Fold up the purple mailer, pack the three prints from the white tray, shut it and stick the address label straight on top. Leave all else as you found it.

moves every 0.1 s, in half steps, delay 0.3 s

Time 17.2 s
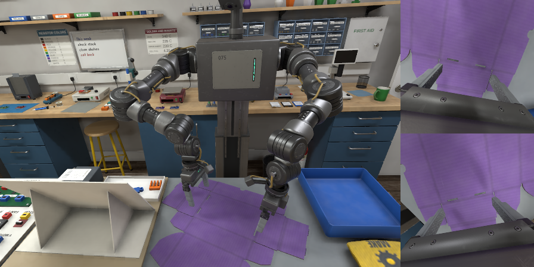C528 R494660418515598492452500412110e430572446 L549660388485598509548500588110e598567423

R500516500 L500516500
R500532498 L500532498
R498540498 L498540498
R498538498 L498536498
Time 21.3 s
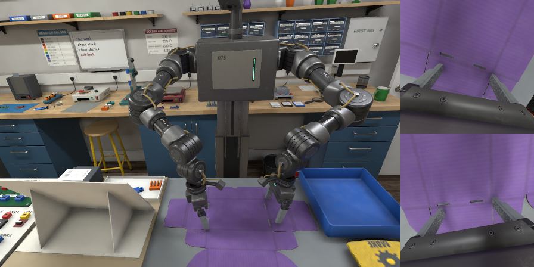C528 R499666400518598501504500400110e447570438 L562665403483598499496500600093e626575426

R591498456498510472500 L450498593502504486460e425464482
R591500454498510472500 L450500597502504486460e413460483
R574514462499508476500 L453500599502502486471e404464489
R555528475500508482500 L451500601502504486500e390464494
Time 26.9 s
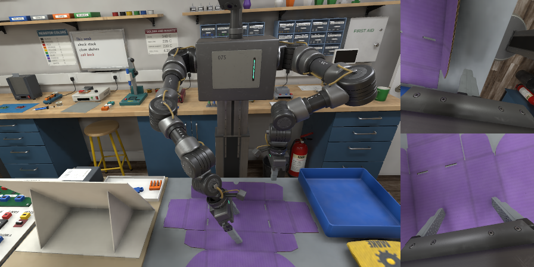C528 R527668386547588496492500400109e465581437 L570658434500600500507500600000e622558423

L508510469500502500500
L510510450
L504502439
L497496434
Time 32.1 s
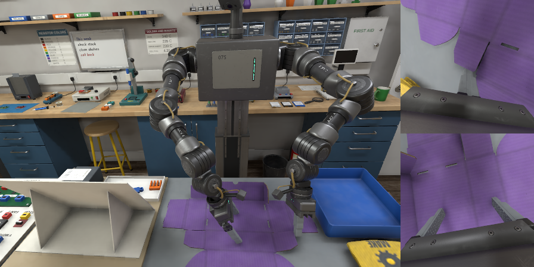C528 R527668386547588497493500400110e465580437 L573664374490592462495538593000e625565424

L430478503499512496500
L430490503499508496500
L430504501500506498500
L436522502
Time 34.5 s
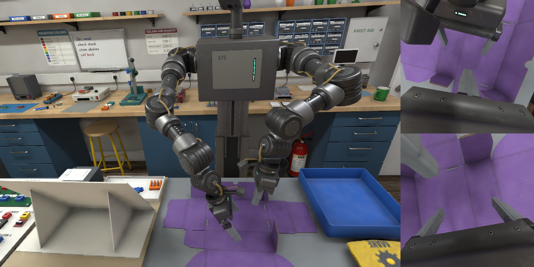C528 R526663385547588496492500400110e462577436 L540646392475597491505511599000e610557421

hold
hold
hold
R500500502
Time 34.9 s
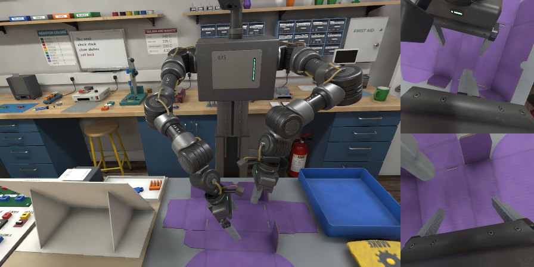C528 R525663385547588496492500400110e462577436 L540646392475597492506510599000e610557421

hold
hold
L500500502
hold
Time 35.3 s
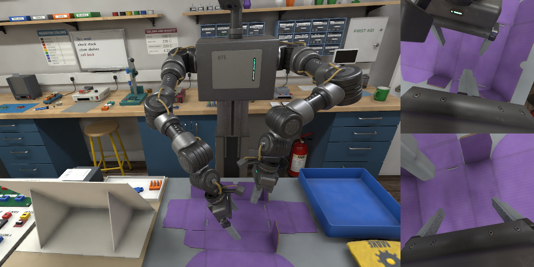C528 R526663385547588496492500400110e461577436 L540646393475597492506510599000e610557421

R496498503500500502460 L500500502500500500540
R486488514501500506460 L500500500500500500540
R469474528500500512460 L500500500500500500540
R450458547500500518500 L498500500500500500540
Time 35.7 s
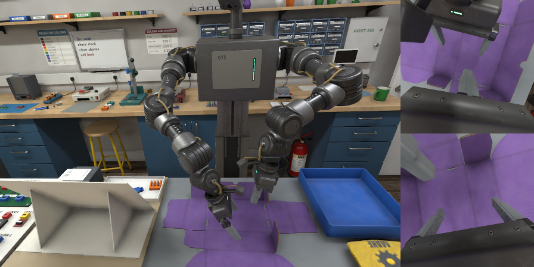C528 R525663386547588496492500400110e461577436 L540646393475597492506510599000e610557421

R436448563503500524460 L496502503500500500540
R429448576504500528460e435446509 L487514512502502502540
R430452584504500528460e441448510 L477528521506502503529
R436466593503500524460e443460514 L466542531511502507500
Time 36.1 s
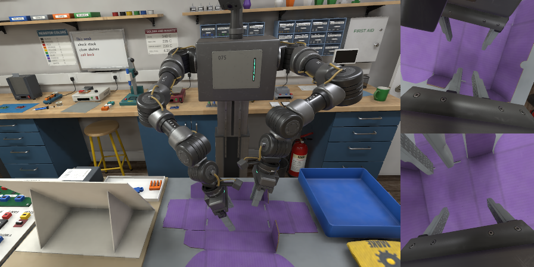C528 R518657392539592496492499400075e450571437 L540646393475597492506510599037e609557421

R441478601503500522461 L462548535511502507500
R444490606503500520500 L464550533511502507500
R448494608504500518500e464480515 L467550529509502505500
R448502610504500518500e473468510 L480548519506502503500
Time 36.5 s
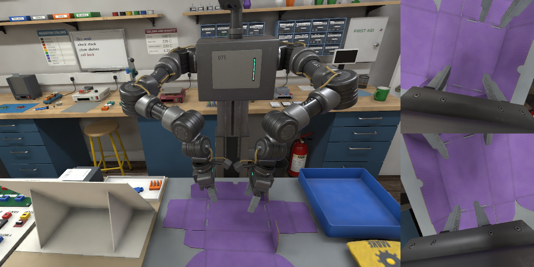C528 R505649409522598497491499400017e438563440 L535652397472596497507505600073e606563422

R453510603504500518500e484464504 L489542510
R462542578504500518500e504496497 L498540502
R475568540504500516500e521530493 L500538500
R483562494504500512500e525532491 L500540500
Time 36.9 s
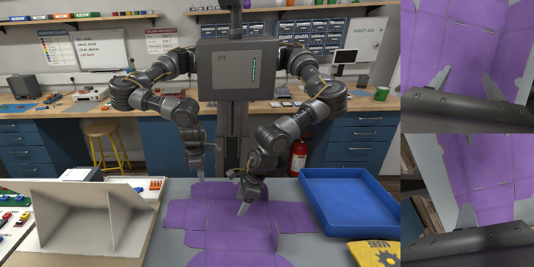C528 R494648430510600498491499400000e432558443 L529662402470595503508500600073e601571423

R488530455 L500534498
R491504435500500502500 L500526500
R493496428
R498496424
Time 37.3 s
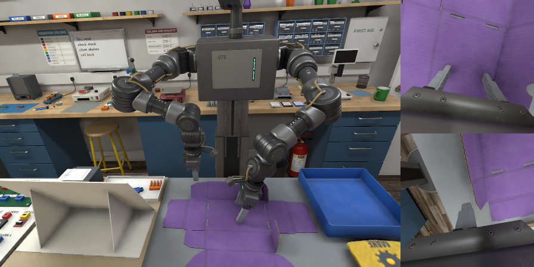C528 R489658435501600500491500400000e435562441 L529668402469595503508500600073e600574424

R504500425
R519504431
R534506439
R548512451
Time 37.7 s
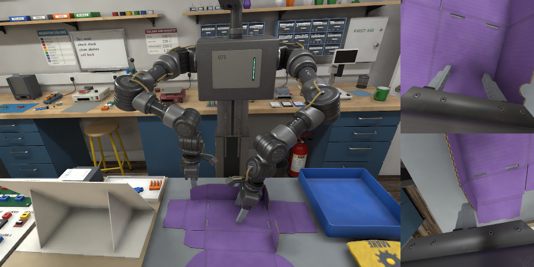C528 R489657422500600500491500400000e439561440 L529668402469595502508500600073e600574424

R558518466
R562522482e562512484
R564522498
R559522516
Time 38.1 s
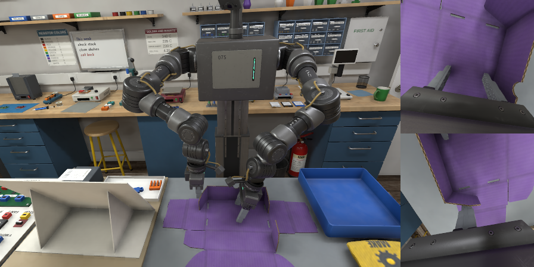C528 R496659412500600500491500400000e450563436 L529668402469595502508500600073e599574424

R553524531
R536526540
R523526539
R514526526
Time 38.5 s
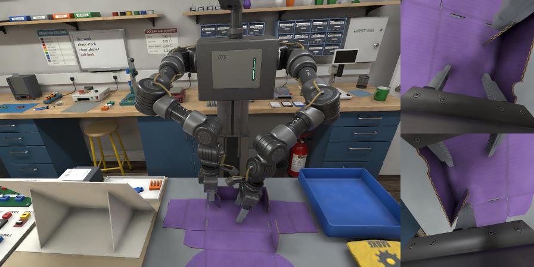C528 R508660413500600500492500400000e459564434 L529668402469595502508500600073e599574424

hold
hold
hold
R500522482
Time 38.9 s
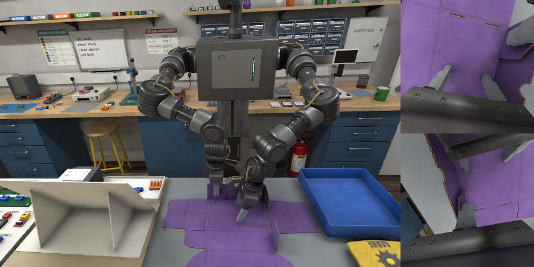C528 R510660419500600499491499400000e459565434 L529668402470595502508500600073e599574424

R489518461502504498500
R463502434500522500500
R445486423500542500500
R431482422500568500500
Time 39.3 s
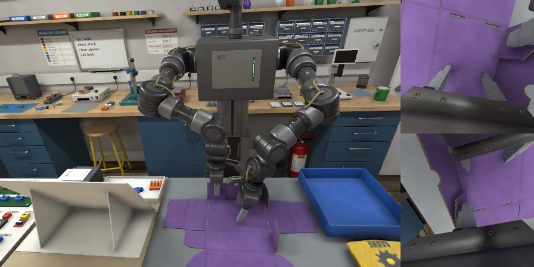C528 R511662418500600500492500400000e459566434 L529668402469595502508500600073e599574424

R428482429500586500500e469490508 L500526500
R426488441500596500500e467498508
R427494451500596500500e467504510
R422502460500596500500e467512510
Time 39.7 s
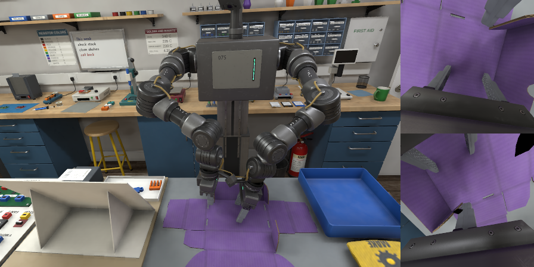C528 R500660404500600500458500409000e455565435 L529668402469595502508500600073e600574424

R424504458500594500500 L500526500
R431512451498588500500
R442522443498580500500
R466538442496554503500
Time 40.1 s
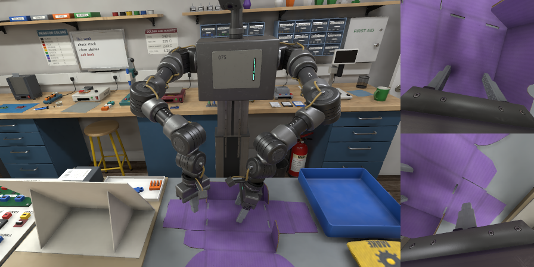C528 R485658395500600500411500455000e449566437 L529668402469595502508500600073e599574424

R487550449496528503500
R502552467496508503500
R508544483
R515528492
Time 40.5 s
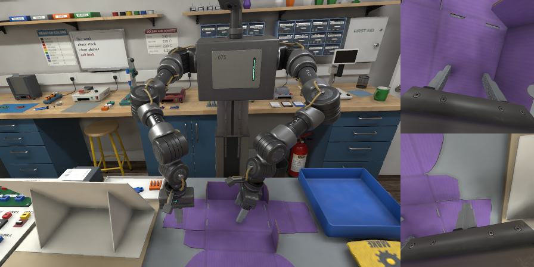C528 R476663385499600499400499501000e455572436 L529668402469595502508500600073e600574424

R521514493498498500500
R517506492490500501500
R509504493478498503500
R509502493464498503500
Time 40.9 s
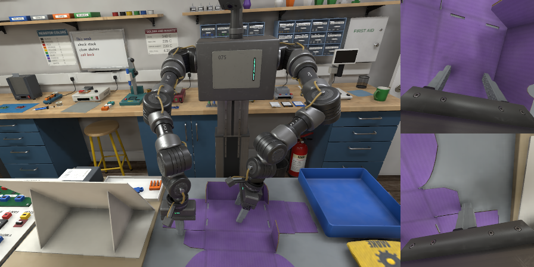C528 R478669382498600497400498503000e461576436 L529668402469595502508500600073e599574424

R507500493456498502500e403504531
R509498495460498499500
R510498497469500498500
R510498499483508492500
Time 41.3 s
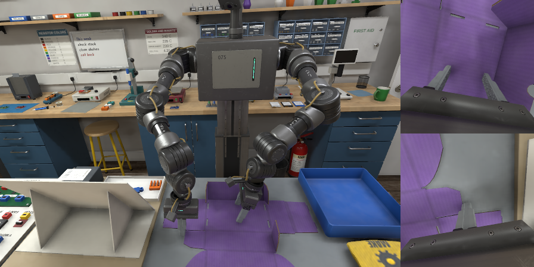C528 R478669382495598480400495504000e446576440 L529668402470595502508500600073e599574424

R512494498492518483500
R514484498499520476500 L500526500
R518472498500518472500
R522464497499508478500
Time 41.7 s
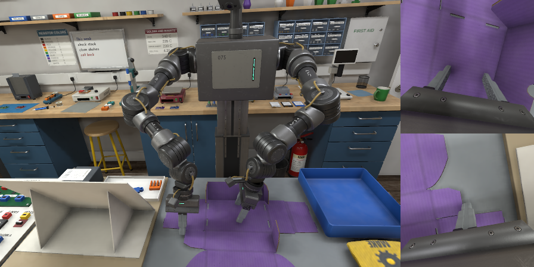C528 R478669382495592462400498508000e438578444 L529668402470595502508500600073e600574424

R528460496498500486500
R542460494499492494500
R554464493502490500500
R567474491502488502500e545478472
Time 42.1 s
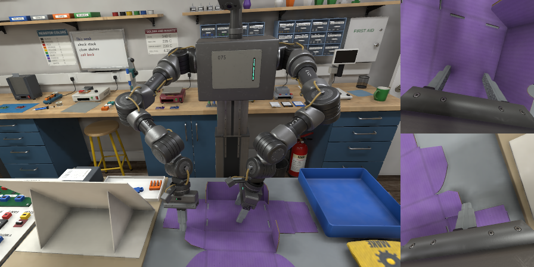C528 R480662382504592460403512519000e433576446 L529668402470595502508500600073e600574424

R571486489501488504500
R571500487501492504500
R569514489500494502500
R563530488
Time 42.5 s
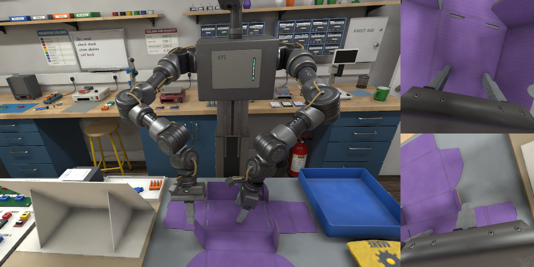C528 R491655381506592461402512513000e440572441 L529668402469595502508500600073e600574424

R553542489
R539548493
R526546495
R513538494500500500500
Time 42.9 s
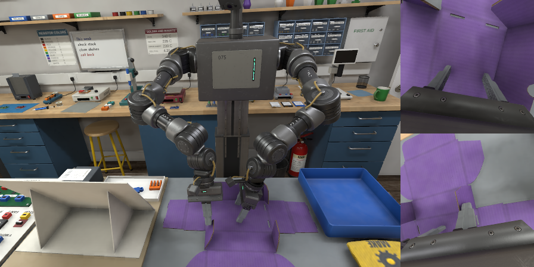C528 R504658380506592461401511509000e452576438 L529668402469595502508500600073e600574424

R505528495e512508500
R501516496
hold
hold
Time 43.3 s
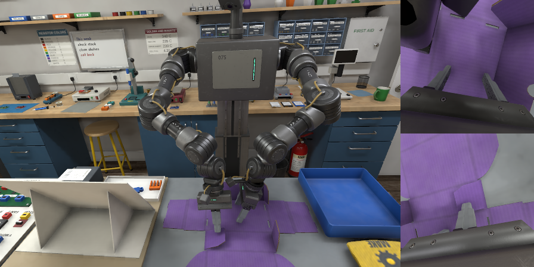C528 R509666379506592461401511509000e457580438 L529668402469595502508500600073e600574424

hold
hold
R497506494
R497508490
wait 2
R499508492
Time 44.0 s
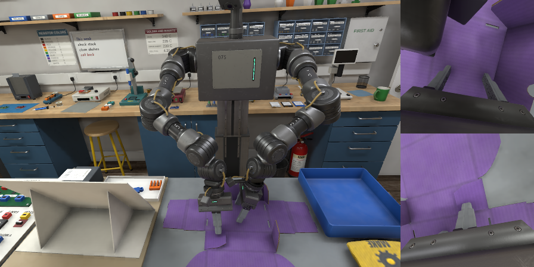C528 R509667379506592461401511509000e457580438 L529668402469595502508500600073e600574424

hold
hold
R497494474506500501500
R494480452513498504500
R491472431515498508500
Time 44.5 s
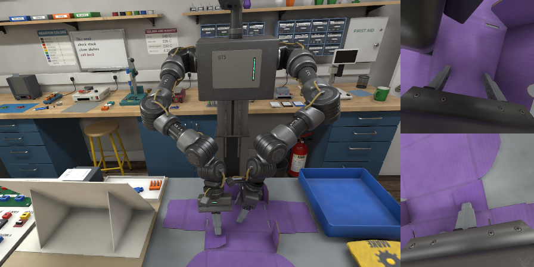C528 R509667379506592461401511509000e457580438 L529668402469595502508500600073e599574424

R486474425515498510500
R477480436513498510500
R468492456511500507500
R460506473509502507500e585496505
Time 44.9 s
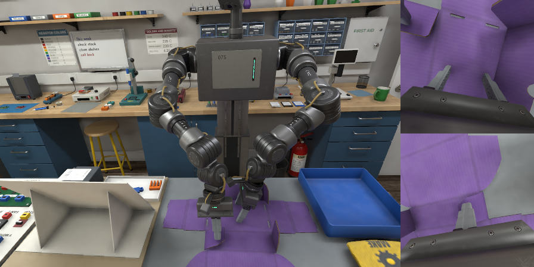C528 R507662368503595469400506508000e471575435 L529668402469595502508500600073e600574424

R457506479507502505500e584508511
R459502491506500503500e533504504
R463508511508500501500e461494495
R475504524e406484490
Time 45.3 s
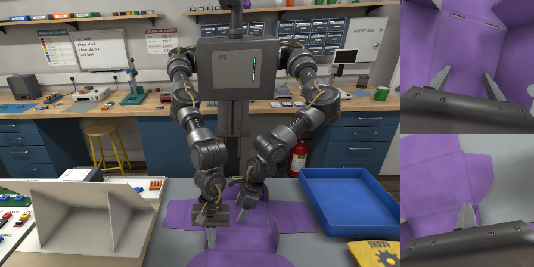C528 R501661362499597476400501508000e489573435 L529668402469595502508500600073e600574424

R490490528500500500500
R500472530494500499500
R505470536492500501500
R506470544492500501500
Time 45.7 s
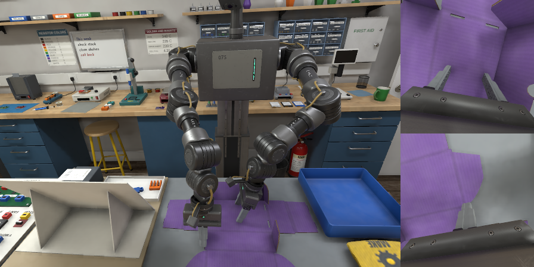C528 R496660366498598478400500508000e476571434 L529668402469595502508500600073e600574424

R505476552492498501500
R504486560492498499500
R502496562492500499500
R504506560494500501500
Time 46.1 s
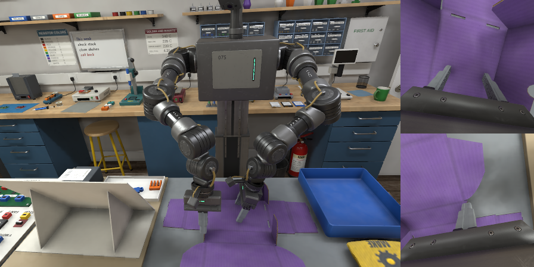C528 R497652373497595470400500508000e458568435 L529668402469595503508500600073e600574424

R503514556494500501500
R504522548496500501500
R501526540496500501500
R502528532
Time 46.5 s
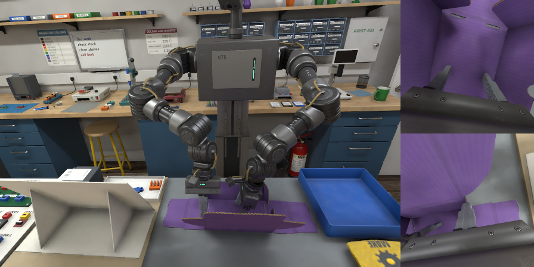C528 R498650385497593463400500508000e448569437 L529668402469595503508500600073e599574424

R501528524
R500522512
R498518502
hold
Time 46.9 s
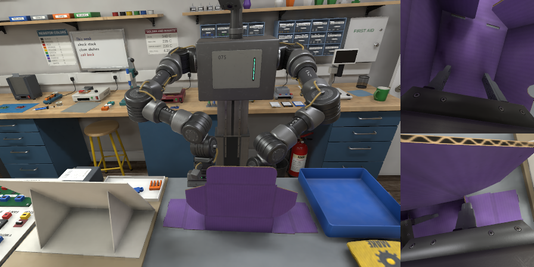C528 R498652393497592460400500508000e445572439 L529668402469595503508500600073e599574424

hold
L504506501500500498500
L510482503497500496500
L519446506495500495500
L523412507493498493500
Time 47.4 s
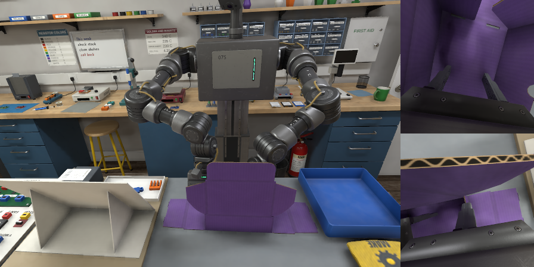C528 R498652393497591459400500508000e445572439 L529668402469595502508500600073e600574424

L532406512492498489500e531424488
L540412515490500485500e527420490
L561428520489500479500
L578446526486498474500
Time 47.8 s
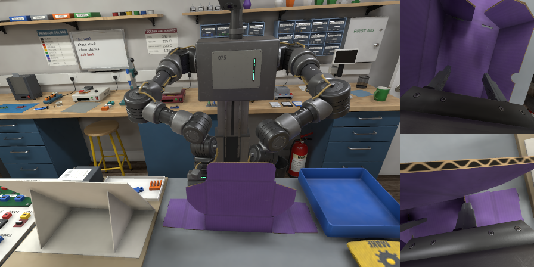C528 R498652393497592460400500508000e445572439 L534654404474597498507504600073e606564422

R498518502 L587466529486498472500
L582484527486500472500
L562516512491500481500
L538542497497500490500
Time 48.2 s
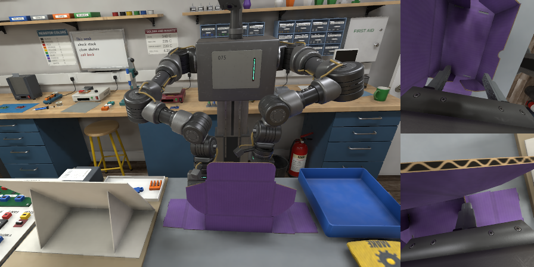C528 R498652393497592460400500508000e445572439 L548642410490599489508512599073e611552421

L517546480
L503530465
L496520456502500498500e488506500
L494518456506500497500e480504499
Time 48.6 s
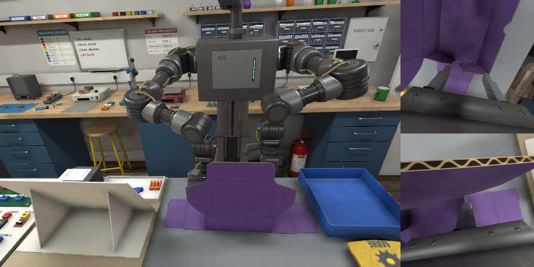C528 R498652393497592460400500508000e445572439 L557647410498599485509516598073e613554421

Re502502500 L494524458514500498500e476510499
L497530464522500499500
L499534476524500499500
L500534486520500497500
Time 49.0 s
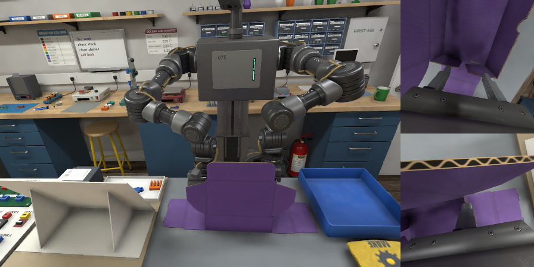C528 R498652393497591460400501508000e445572439 L556650402499599489509511599073e610555421

L499526496512500498500
hold
hold
hold
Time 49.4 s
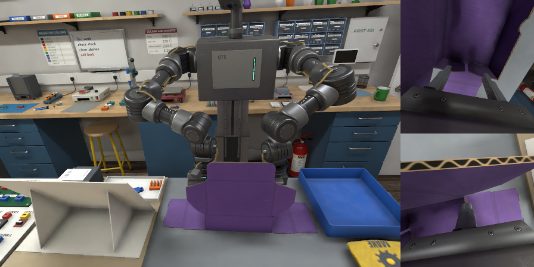C528 R498652393497591459400501508000e445571439 L556652399500600503509497600073e604557421

R507504505
R510492511
R497478525512500500500e495472495
R471472536520502499500e476450499 L500522502
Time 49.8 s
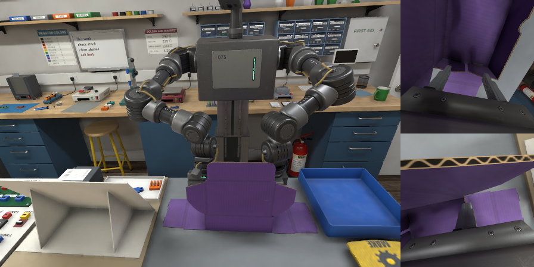C528 R498652393497591460400500508000e445571439 L556652399500600502509498600072e604557421

R432486535527502503500e460440505
R405504529527502506500e453450512
R390516521527502508500
R389520517527504508500e452480520
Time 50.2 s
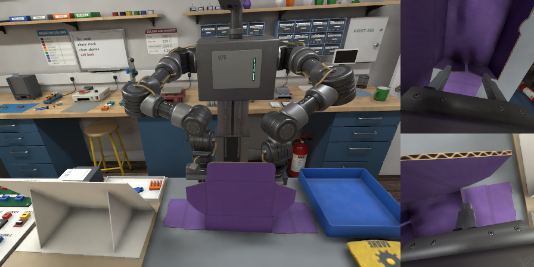C528 R494648400496595470400499509000e442563439 L556652399500600502509498600072e604557421

R387522515527502508500e462480517
R391524514525502509500e470484514
R407540516526498511500
R425560516524494511500
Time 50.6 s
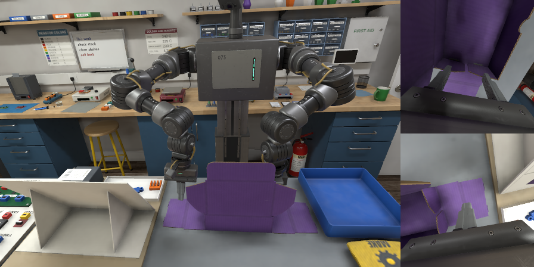C528 R471651404490599488401492509000e432558442 L556652399500600502509498600072e604557421

R459570509519492508500
R486572504513492504500
R504560499
R512544496
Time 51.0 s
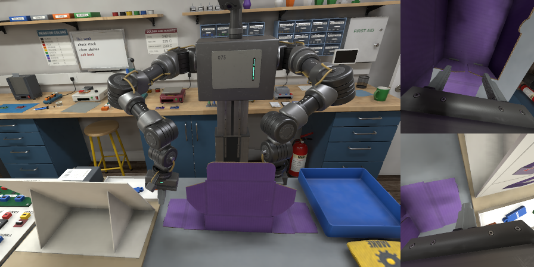C528 R456661408484599503401484504000e432562443 L556652399500600502509498600072e604557421

R518524496
R526512495498500502500
R521504493488498502500
R511502494478496501500
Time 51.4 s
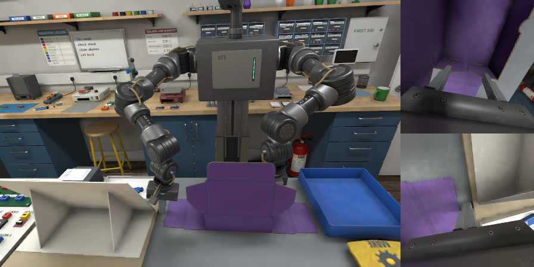C528 R458670408483598505401483502000e436568442 L556652399500600502509498600072e604557421

R507502495466492501500
R505500495458490502500
R507498495460492501500
R507498495469496498500
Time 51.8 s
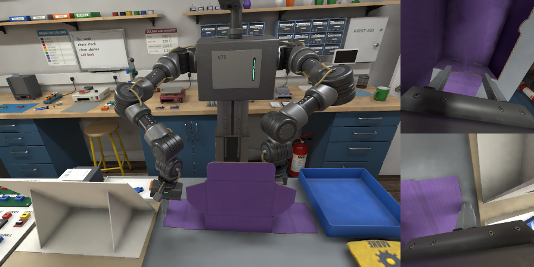C528 R459669408481598491402481502000e432568444 L556652399500600502509498600072e604557421

R508498497483506490500
R508496497489516479500
R508492499493522465500
R510484499494522454500
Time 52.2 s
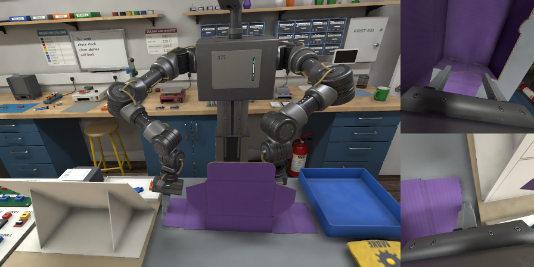C528 R459669408482593469402482505000e425570449 L556652399500600502509498600072e604557421

R512470496496514454500
R516458496498504456500
R523448493502494453500e446480552
R529444492503488449500e452478549
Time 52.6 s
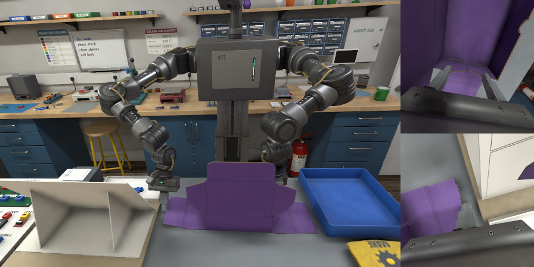C528 R460666408502594467402508518000e412570459 L556652399500600502509498600072e604557421

R531448492504488455500
R525462493503490465500
R517480494501494480500
hold
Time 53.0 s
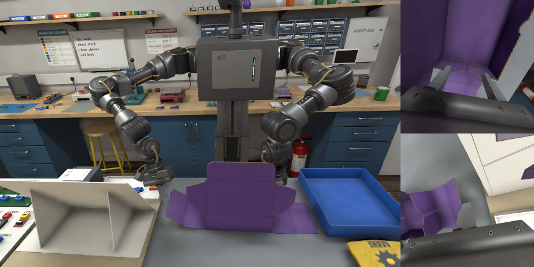C528 R464655408533589470409538513000e403566468 L556652399500600502509498600072e604557421

hold
hold
R509502495501498492540
R520500495502496484540
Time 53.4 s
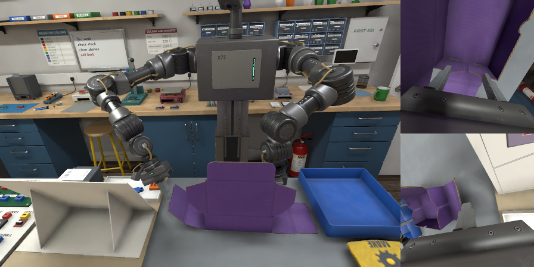C528 R467652407542586471412546511000e401566470 L556652399500600502509498600072e604557421

R526500497503494479540
R528498496503494479540
R528498496503494479540
R528500498503496479537
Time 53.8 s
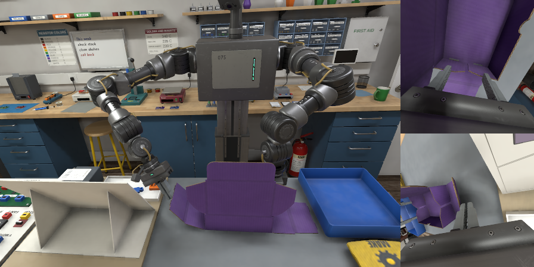C528 R469652408550583473416553510019e401568471 L556652399500600502509498600072e604557421

R528500498503496477500
R532502496501494478500
R546516494501494478500
R559530492501496478500
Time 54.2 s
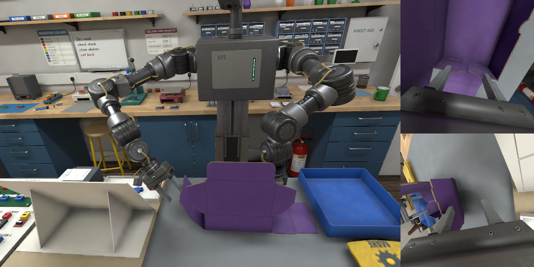C528 R475651408562575477425565508070e401571471 L556652399500600502509498600072e604557421

R567528491500500484500
R571516489499500490500e529528478
R571500489499500496500e529512472
R569492489e528504470
